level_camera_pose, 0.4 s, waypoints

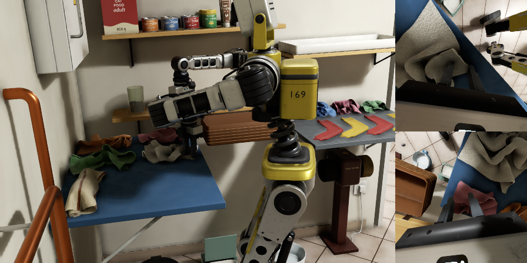R -84 456 1642, 0 100 0, -70 0 -72, 33. L -57 570 1455, 0 100 0, 66 0 -75, 31. Base. Camera 588, -2 31 95, 100 5 0
R479614661500600500430500428033 L486642614500600500566500425031 B500500500

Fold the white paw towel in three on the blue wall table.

L485644614500600500566500425031
